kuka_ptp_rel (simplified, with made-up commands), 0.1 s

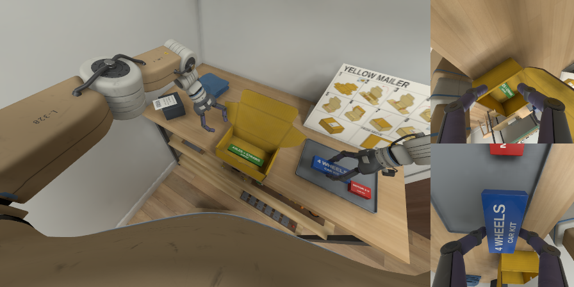R joints 82 78 -103 98 -53 11 -46, 347 -430 73, 15 34 -93, -91 41 0, 50, tips 0 -33 146, 0 34 146. L joints 85 -8 -104 22 -66 38 -108, 493 23 119, -9 -49 -87, 58 -73 35, 53, tips 0 35 146, 0 -34 147. Torso joints 545. Base. Head 5 57. Camera 89 3 600, 53 5 -84, 8 -100 0

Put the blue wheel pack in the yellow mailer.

R: PTP_REL {A1 0.09, A2 -0.46, A3 1.35, A4 6.18, A5 -0.65, A6 -3.78, A7 6.61}
R: GRIP(35.5)
L: PTP_REL {A1 0.00, A2 0.00, A3 -0.09, A4 -0.01, A5 0.05, A6 0.09, A7 0.03}
L: GRIP(53.0)
